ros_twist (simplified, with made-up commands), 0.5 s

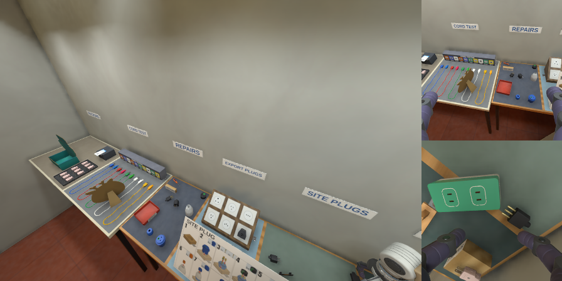R 175 -617 73, -8 -21 -97, 99 4 -9, 62, tips 0 -40 146, 0 39 147. L 264 534 555, 80 -33 -50, -38 -92 -1, 126, tips 0 75 146, 0 -74 147. Base. Camera 101 -9 805, 84 -9 -54, -11 -99 0

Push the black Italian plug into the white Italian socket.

right_twist: {linear: {x: 0.032, y: -0.007, z: 0.003}, angular: {x: 0.06, y: -0.03, z: 1.32}}
right_gripper: {position: 0.063}
right_thumb: {thumb_x: 0.000, thumb_y: 0.000, thumb_z: 0.000}
right_index: {index_x: 0.000, index_y: 0.000, index_z: 0.000}
left_twist: {linear: {x: 0.000, y: 0.000, z: 0.000}, angular: {x: 0.00, y: 0.00, z: 0.00}}
left_gripper: {position: 0.126}
left_thumb: {thumb_x: 0.000, thumb_y: 0.000, thumb_z: 0.000}
left_index: {index_x: 0.000, index_y: 0.000, index_z: 0.000}
cmd_vel: {linear: {x: 0.000, y: 0.000}, angular: {z: 0.000}}
